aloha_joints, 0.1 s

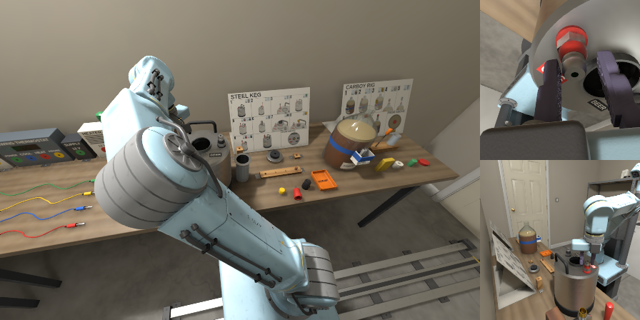R joints 105 -39 110 82 4 102 -77, 483 301 272, 0 0 -100, 78 -62 0, 30. Torso joints 395. Camera 18 170 632, 67 -13 -73, -19 -98 0
[1.831, -0.675, 1.920, 1.427, 0.076, 1.778, -1.351, 0.42, 0.395]

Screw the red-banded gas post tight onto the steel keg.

[1.833, -0.678, 1.920, 1.431, 0.083, 1.771, -1.352, 0.00, 0.395]
